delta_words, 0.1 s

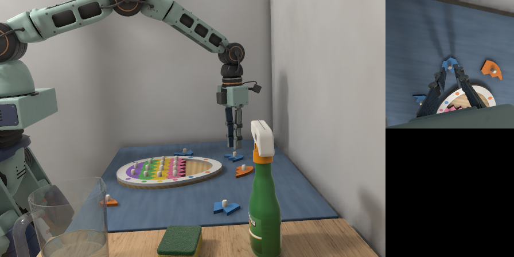R 115 316 1215, -1 100 0, 43 0 -90, 25. Base. Camera 373, -1 21 98, 100 6 0

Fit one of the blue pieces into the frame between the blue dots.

R up 1 near 1 tipaway 0 B500500500
